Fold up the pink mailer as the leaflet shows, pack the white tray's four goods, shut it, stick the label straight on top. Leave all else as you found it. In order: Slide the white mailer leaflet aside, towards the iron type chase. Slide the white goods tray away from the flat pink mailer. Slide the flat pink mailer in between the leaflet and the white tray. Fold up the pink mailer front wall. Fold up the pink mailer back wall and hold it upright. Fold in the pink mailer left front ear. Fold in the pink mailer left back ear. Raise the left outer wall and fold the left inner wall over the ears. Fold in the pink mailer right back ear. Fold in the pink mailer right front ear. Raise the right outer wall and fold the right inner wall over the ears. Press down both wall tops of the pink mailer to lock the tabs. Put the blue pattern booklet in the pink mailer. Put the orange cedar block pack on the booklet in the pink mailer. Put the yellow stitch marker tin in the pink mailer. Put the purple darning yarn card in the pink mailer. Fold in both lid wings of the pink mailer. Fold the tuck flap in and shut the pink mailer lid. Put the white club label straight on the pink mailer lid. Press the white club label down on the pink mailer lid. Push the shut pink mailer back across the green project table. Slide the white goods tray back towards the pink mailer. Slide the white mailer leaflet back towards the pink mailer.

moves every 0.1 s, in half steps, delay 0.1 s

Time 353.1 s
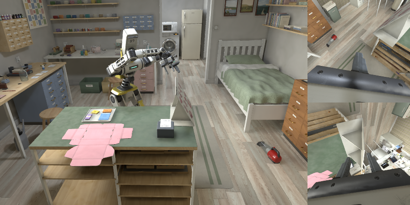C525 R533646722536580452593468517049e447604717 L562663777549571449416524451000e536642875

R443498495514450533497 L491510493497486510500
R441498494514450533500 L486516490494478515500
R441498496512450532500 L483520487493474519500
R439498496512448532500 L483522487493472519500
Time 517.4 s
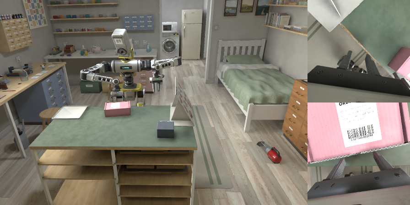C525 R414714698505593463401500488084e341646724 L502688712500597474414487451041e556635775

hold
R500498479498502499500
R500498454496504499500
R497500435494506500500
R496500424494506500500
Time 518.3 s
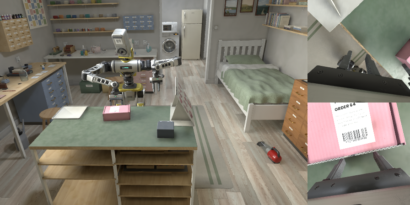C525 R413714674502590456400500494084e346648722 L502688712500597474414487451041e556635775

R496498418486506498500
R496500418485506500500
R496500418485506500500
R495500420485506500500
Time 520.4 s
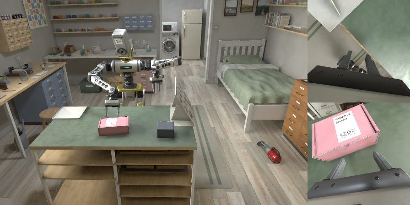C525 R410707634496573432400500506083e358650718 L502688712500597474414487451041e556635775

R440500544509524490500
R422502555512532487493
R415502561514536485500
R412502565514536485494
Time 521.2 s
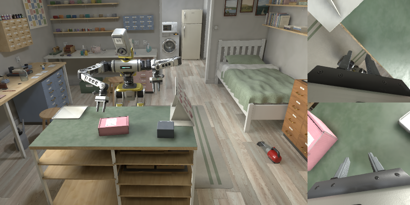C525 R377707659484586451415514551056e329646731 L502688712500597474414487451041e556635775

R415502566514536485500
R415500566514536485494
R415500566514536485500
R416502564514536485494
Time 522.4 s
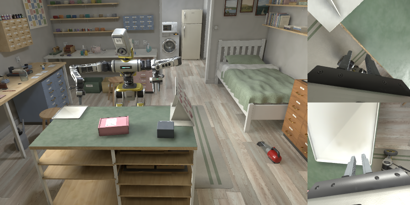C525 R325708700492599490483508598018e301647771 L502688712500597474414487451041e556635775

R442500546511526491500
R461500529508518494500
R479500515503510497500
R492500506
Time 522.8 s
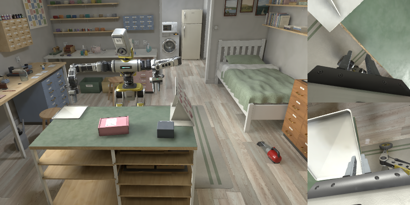C525 R312708711500600500504500600015e299647782 L502688712500597474414487451041e556635775

R498500501
R500500500502500501500
hold
hold
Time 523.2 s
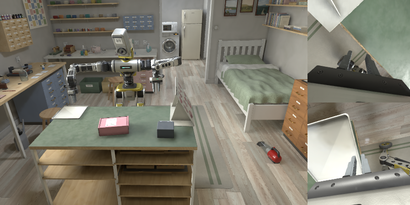C525 R311708711500600500505500600015e299647782 L502688712500597474414487451041e556635775

R500516500
R498532499
R498542499
R500542500
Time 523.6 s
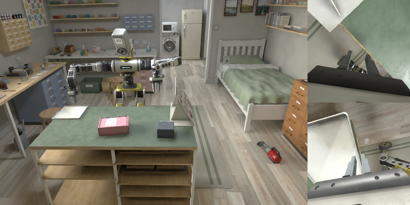C525 R311712711500600500505500600015e299648781 L502688712500597474414487451041e556635775

R502534501
R500524500498500499485
R499514498
R499508496
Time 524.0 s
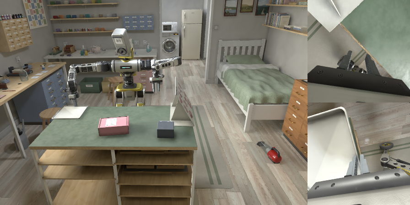C525 R311718711500600499505501600003e299648781 L502688712500597474414487451041e556635775

hold
hold
hold
R516508494
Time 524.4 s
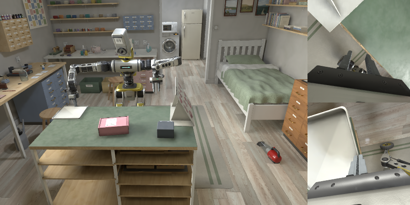C525 R311718711500600500505500600003e299648780 L502688712500597474414487451041e556635775

R536508489
R556508486
R566508485
R571508484
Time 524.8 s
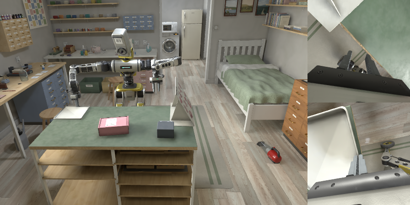C525 R319718708500600499505501600003e300649776 L502688712500597474414487451041e556635775

R573508483e512498458 Le498500499
R573508483
R571508484
R571508484
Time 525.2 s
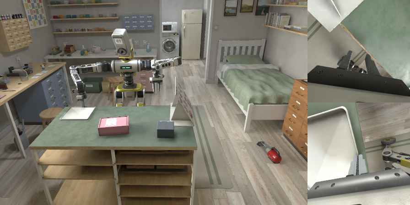C525 R333718705499600499505501600003e302648769 L502688712500597474414487451041e556635775

R571506484
R573506485
R573506485501500498500
R571506484
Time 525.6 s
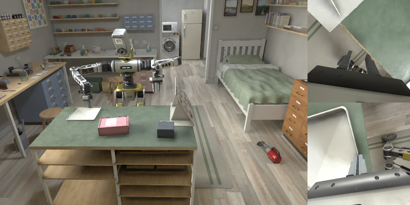C525 R349718701499600500505500600003e307649756 L502688712500597474414487451041e556635775

R571506482e531496448
R571506482
R571506482
R571506484
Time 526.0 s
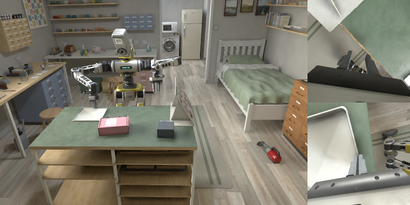C525 R364718697499600500506500600003e315649745 L502688712500597474414487451041e556635775

R569506484
R560506487501500498500
R546506490501500498511
R528506497
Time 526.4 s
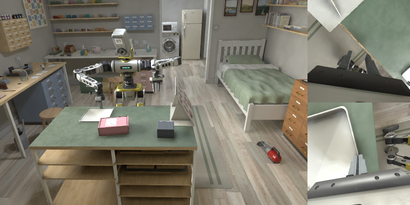C525 R377718694499600500506500600003e322650737 L502688712500597474414487451041e556635775

R512502503
R501478504
R499456502
R500452500
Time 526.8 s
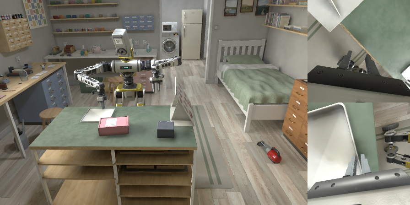C525 R379716694500600500506500600014e322648737 L502688712500597474414487451041e556635775

R501456498
R500470500
R500486500
hold
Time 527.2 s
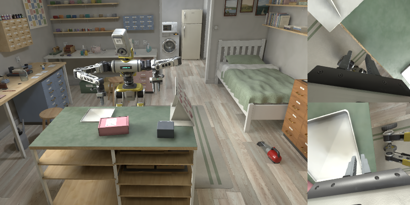C525 R379708694500600500506500600014e322646737 L502688712500597474414487451041e556635775

R500500500
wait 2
B500500503
B500500511
B500500522
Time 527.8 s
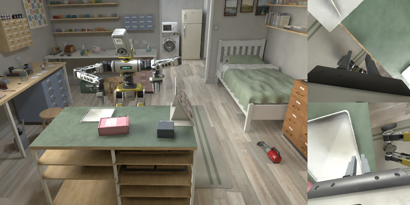C525 R380708694500600500505500600014e323646736 L502688713500597474414487450041e556635776

L502500501 B500500534
R502500501 B500500545
L502500501 B500500554
R502500499 B500500562
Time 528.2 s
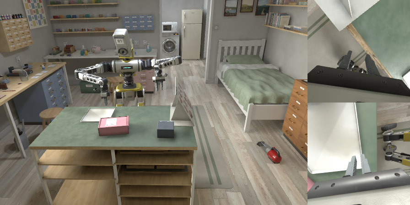C525 R391708690500600500496500600014e329646727 L511688720502597474419487443041e558635787

B500500568
B500500573
L499500502 B500500576
B500500577
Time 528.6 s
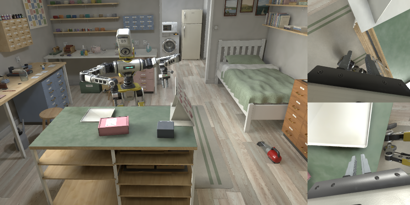C525 R415708684500600500476500597014e347646708 L526688738507597475432487427041e559635814

B500500577
B500500574
B500500569
B500500563
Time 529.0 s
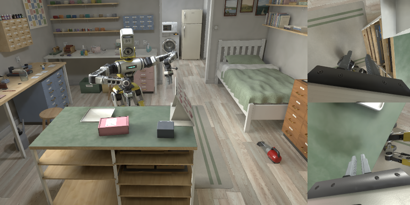C525 R446708685500600500452500588014e377646689 L540688766513597478453487413041e551635851

B500500556
B500500546
B500500536
R498500499 L501500498 B500500525
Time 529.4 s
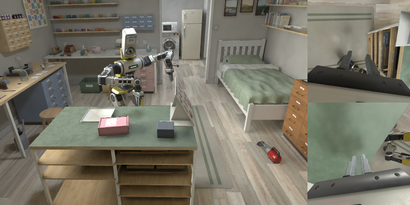C525 R465708689500600500438500579014e395646683 L545688784517597480468487406041e542635868

B500500513
R498500499 L499500498
L499500498
hold
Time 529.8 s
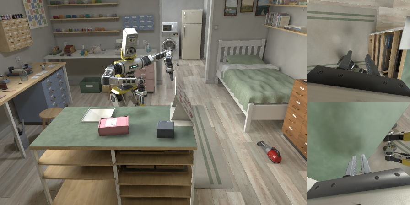C525 R469708691500600500436500576014e397646682 L545688788517597481471487405041e541635870

hold
hold
R507482506498496499504
R513458514497492497512
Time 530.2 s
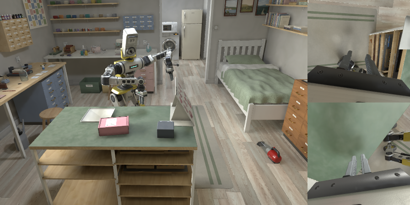C525 R469706691500600500435500576018e398645682 L545688787517597481471487405041e541635870

R522430525495486496500
R528412533495482496509
R532404536493480496500
R532402536493480496507
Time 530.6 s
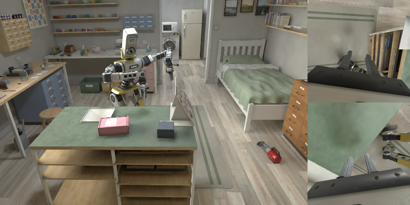C525 R475689697504600495426506567035e403638683 L545688788517597481471487405041e541635870

R534402536493484496500
R535404537495490495506e539446517
R539408540497506495500
R542412543497524495500
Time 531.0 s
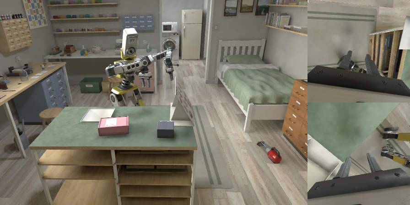C525 R482667705508599492423511563048e411627687 L545688788518597481471487405041e541635870

R545430541501542496500
R544448537505558495500
R541460532505564495500
R537468531505566495500
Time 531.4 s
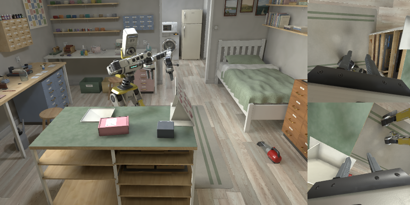C525 R492655714507599491453512587048e423618693 L545688788518597481471487405041e541635870

R535472530507566496500
R536472529507566496500
R536474529507564496500
R538474527505564495500
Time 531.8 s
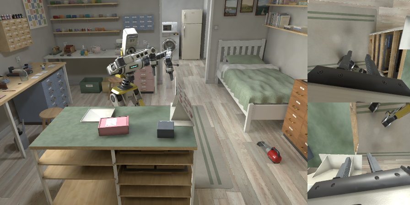C525 R500648720506600493501507600048e431613700 L545688788518597481471487405041e541635870

R541478524505564491500
R542482520502564486503e521476531
R546488515501564482500e515478527
R549492511498562477500
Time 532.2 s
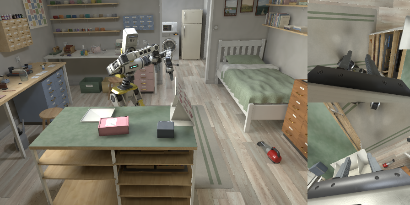C525 R509644725511599491548502588051e437608707 L545688788518597481471487405041e541635870

R552500506493558471500
R554504500490556468500
R552506498491556466500
R551508495489554464500
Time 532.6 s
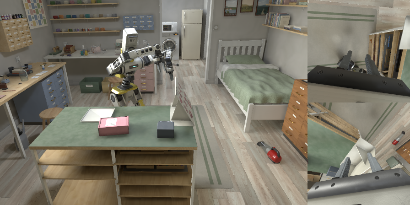C525 R521645725527594477580492560051e440606712 L545688788517597481471487405041e541635870

R551508495489554464503
R551508495489556466500
R551506495489556466500
R549506495489554466500
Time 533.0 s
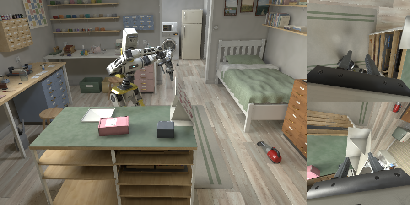C525 R532647724536582456593473525054e446604720 L545688788517597481471487405041e541635870

R547506494487554465500
R545508494489552466500
R534514489492536475500
R523518484495520486500
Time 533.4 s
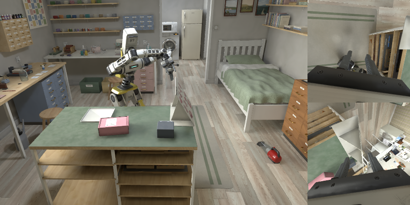C525 R541649722534570437588453495054e455607731 L545688788517597481471487405041e541635870

R513512485
R506506493501504498500
hold
hold
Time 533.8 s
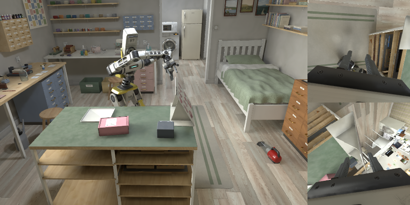C525 R543651720533569435586450491054e457610733 L545688788517597481471487405041e541635870

hold
R510510488500502500497
R517520476500502500493
R522530467500502500493
R520534464498502499493
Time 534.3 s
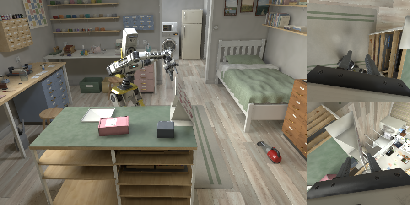C525 R545653717532569435586450490045e459613732 L545688788517597481471487405041e541635870

R518538466498500499493
R518536466500500500493
R515532467500500500493
R513528475
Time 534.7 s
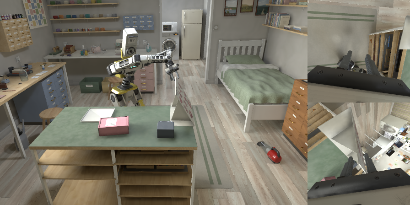C525 R549661709532568434586450490031e461620731 L545688788517597481471487405041e541635870

R506516485500500500500
hold
hold
R500500500500500500493
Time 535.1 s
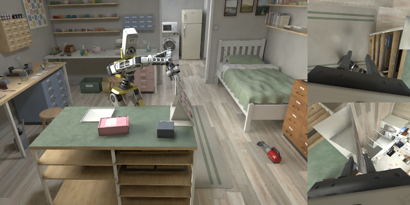C525 R550664706532568434586450490031e462622731 L545688788517597481471487405041e541635870

hold
R500500500500500500493
hold
R501500502500500500494
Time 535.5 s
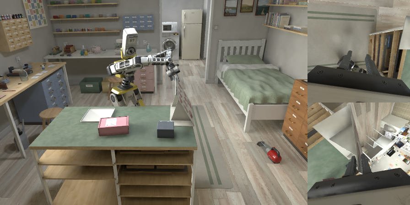C525 R550664706532568434586450490017e462622731 L545688788517597481471487405041e541635870

hold
R500500500500500500497
hold
R500500500500500500497
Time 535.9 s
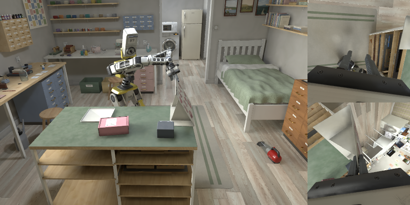C525 R551664706532568434586450490005e462622731 L545688788517597481471487405041e541635870

R500500500
hold
hold
hold
R498500499502500501504
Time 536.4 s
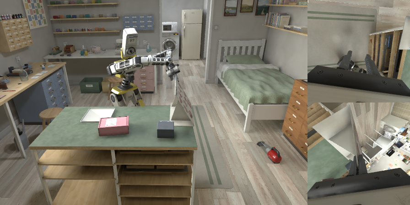C525 R551664707532568434586450491003e462622731 L545688788517597481471487405041e541635870

hold
hold
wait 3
R487500501502496501500
R472500503502490501500
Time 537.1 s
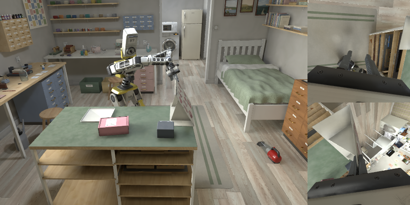C525 R550664707532568434586450491003e461620729 L545688788517597481471487405041e541635870

R455500504502484501500
R446500506502480501500
R441500504502478501500
R441500502500478500500e436462453
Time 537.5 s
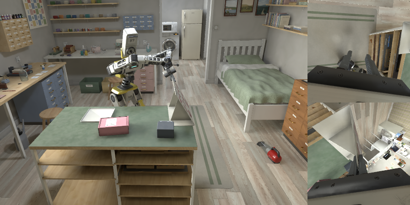C525 R540664707541568439587450502003e449611717 L545688788517597481471487405041e541635870

R444500501500478500500e437468458
R444500499499478502500e438476460
R443500497499480502500
R443500495500480500500
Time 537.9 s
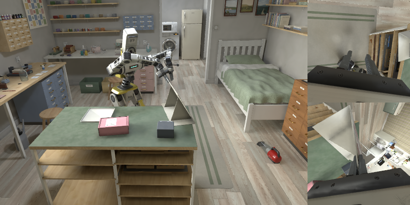C525 R528664708550568447585450516003e435606708 L545688788517597481471487405041e541635870

R444500493500478500500
R442500490500478500500
R442500486500480500500
R440500483499480502500e421502470
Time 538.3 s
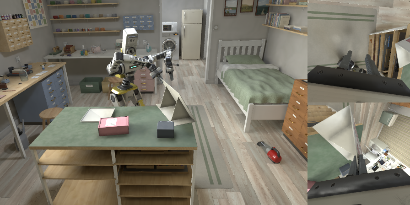C525 R515664706559568456581450530003e419605699 L545688788517597481471487405041e541635870

R441500480499480502500e417506471
R439500479500480500500e414514472
R440500477498480499500e411518477
R440500475498480499500
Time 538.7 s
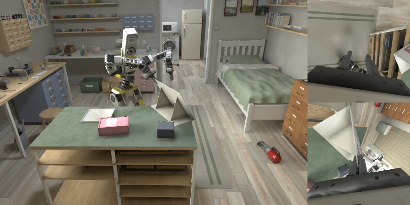C525 R504664702564568465576450541003e405607694 L545688788517597481471487405041e541635870

R441500473498480499500
R442500471498480499500
R443500472498480499500
R446500471498478499500
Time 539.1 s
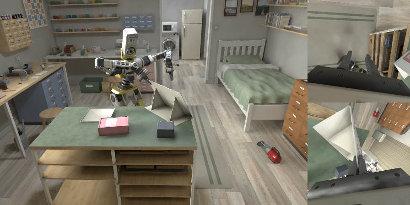C525 R489664696569568477567450555003e380616691 L545688788517597481471487405041e541635870

R448500471498478499500
R448500469498480499500
R447500467498480499500
R447500465498480499500
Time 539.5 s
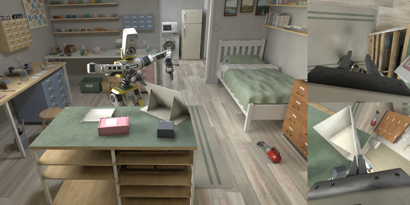C525 R478664690572569489557450565003e364628693 L545688788517597481471487405041e541635870

R448500463498480499500
R449500461498478499500
R447500458498478499500
R448500457498480499500
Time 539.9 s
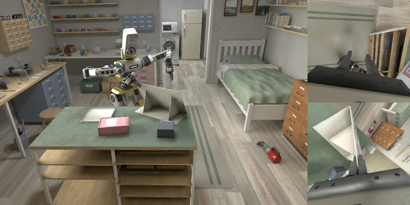C525 R466664682573569502545450574003e355637696 L545688788517597481471487405041e541635870

R450500455498480499500
R450500455496480499500
R451500453498480499500
R451500453499480498500
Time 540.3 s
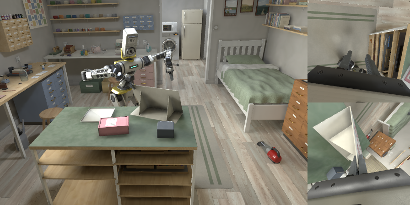C525 R455664673571569514533450580003e352640697 L545688788517597481471487405041e541635870

R455500454499480498500
R455500452496480499500
R458500451496480499500
R459500453499482498500
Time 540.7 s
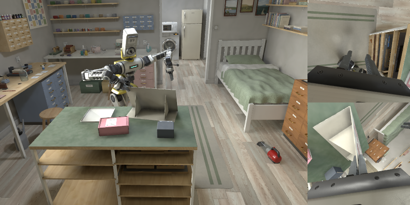C525 R444664663568569525519450584003e355639696 L545688788517597481471487405041e541635870

R468500464499484498500
R478500473499490498500
R488500484499494498500
R496500493
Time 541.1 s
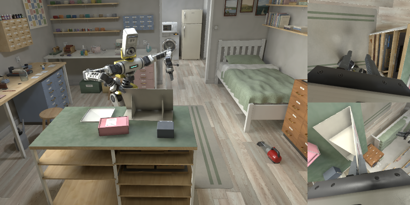C525 R438664656565569533509450586003e359638694 L545688788517597481471487405041e541635870

R499500498
hold
hold
R500500500499500498533
hold
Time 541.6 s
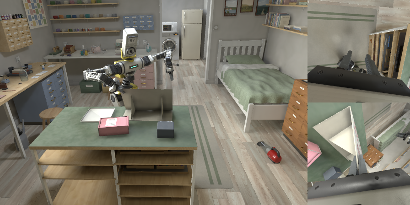C525 R438664655565569533509450586004e359638694 L545688788517597481471487405041e541635870

hold
hold
R495494496500500500503
R484484491e499490502
